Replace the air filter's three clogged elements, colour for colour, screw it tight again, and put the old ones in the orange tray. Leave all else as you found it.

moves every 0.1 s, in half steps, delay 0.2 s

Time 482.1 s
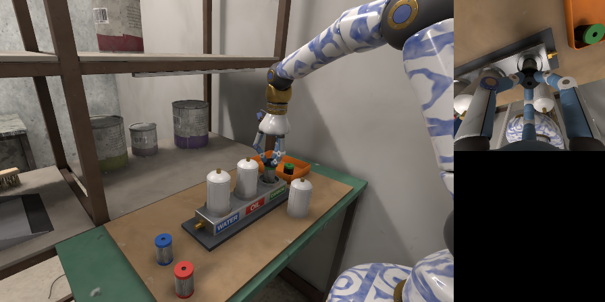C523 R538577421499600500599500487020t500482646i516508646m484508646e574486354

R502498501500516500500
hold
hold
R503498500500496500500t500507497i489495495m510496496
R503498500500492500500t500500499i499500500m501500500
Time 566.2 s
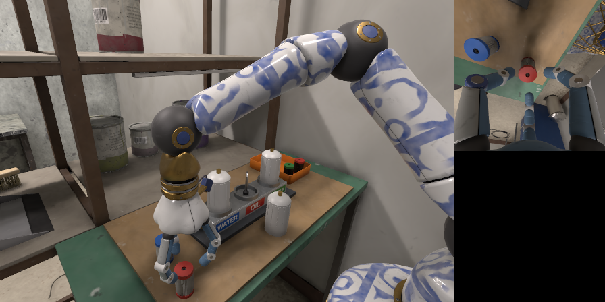C523 R484591333500600500559500419056t500464647i531518647m469518647e555499359

hold
hold
hold
R499508502t500505500i496498500m504498500e497508508
R499518502
R496528502t500505500i496498500m504498500
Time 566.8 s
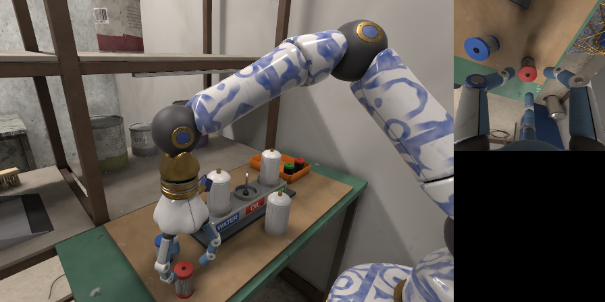C523 R484591333500600500560500420056t500464647i531518647m469518647e555499359

R496536502t500505500i496498500m504497500
R497538500t500505500i496498500m504497500
R500536500t500505500i496498500m504498500
R500526500t500505500i496497500m504498500
R500516500t500505500i496497500m504498500
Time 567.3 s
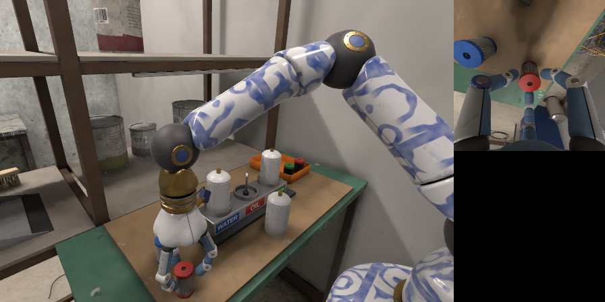C523 R483598334501600500560499420042t500472646i525515647m474515647e551503361

Rt500505500i496497500m504498500
Rt500499500i495498500m504498500
Ri499500500m504497500
R500500500t500504498i495497498m505497498
Rt500510497i490494495m510495495
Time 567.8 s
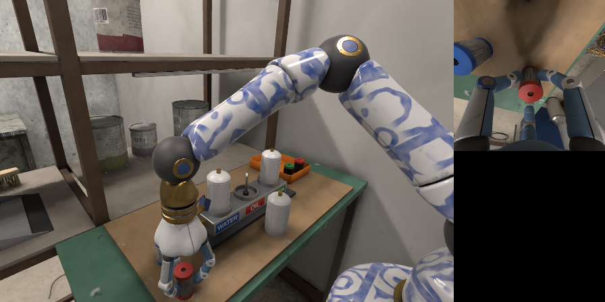C523 R483603334500600500560499420032t500478647i521512647m479512647e550505362

Rm510495495
Ri490495495
hold
R500496500i490495496
R500484500502502501500t500507497
